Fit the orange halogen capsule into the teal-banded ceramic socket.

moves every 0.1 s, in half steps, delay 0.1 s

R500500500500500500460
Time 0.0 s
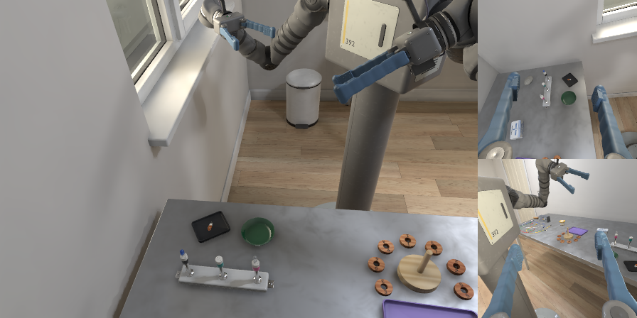C542 R505606502557507418418496442124e517662584 L540587391413550498519538590124e646613359

R496506490503504503460
R489516472507508504460
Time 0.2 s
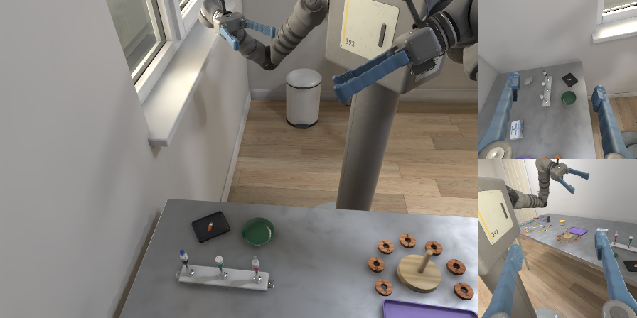C542 R505606502557507418418496442124e517662584 L540587391413550498519538590124e646613359

R481530449514514509500
R471542428518518510460
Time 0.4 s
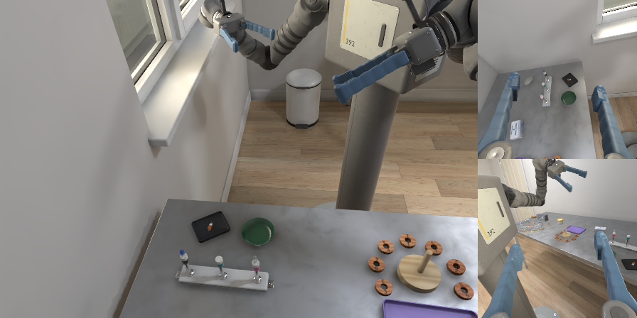C542 R504607500555509417417496444115e517662584 L540587391413550498519538590124e646613359

R464552409523522512460
R459560395523524512460e471494470
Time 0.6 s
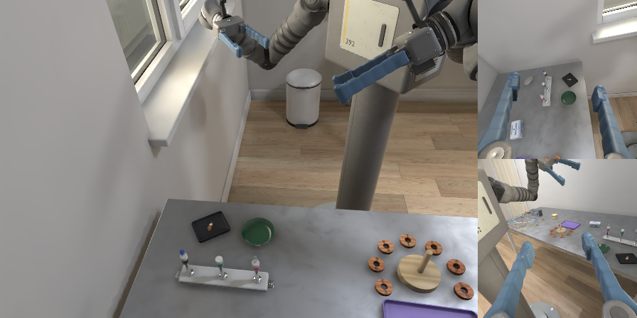C542 R502611493551516415415497448084e516661584 L540587391413550498519538590124e646613359

R455564385524526510460e468496461
R455566382524526510467e465498453
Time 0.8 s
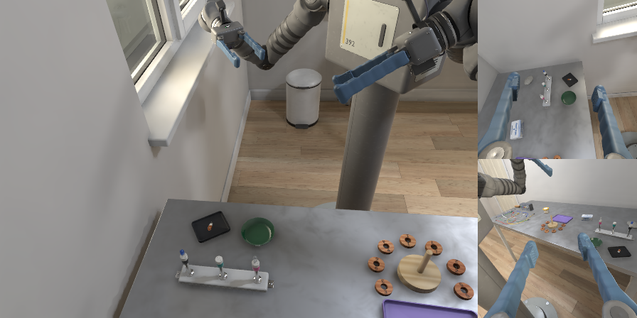C542 R498616485545523414412497453057e513660582 L540587391413550498519538590124e646613359

R453568381524526510500e462494447
R453568381524526510500e462494442
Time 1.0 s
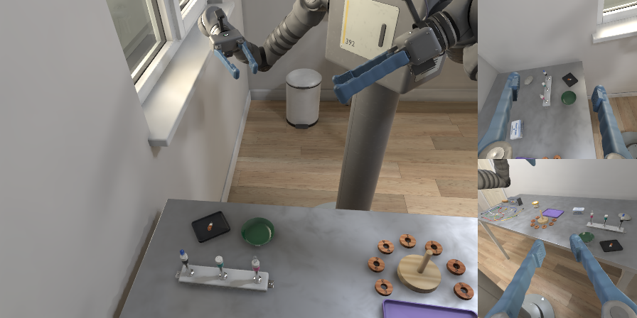C542 R495621475539530413409498459044e510660578 L540587391413550498519538590124e646613359

R452568379525526509500e461492435
R452568382525526509500e461492429
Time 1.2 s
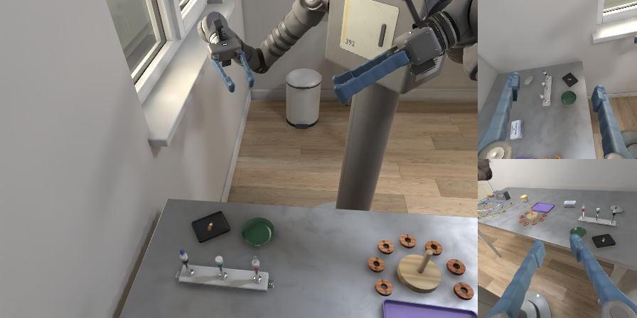C542 R491627465532536413406498465039e507659574 L540587391413550498519538590124e646613359

R453566381527526507500e463490422
R453568381527526507500e464488415
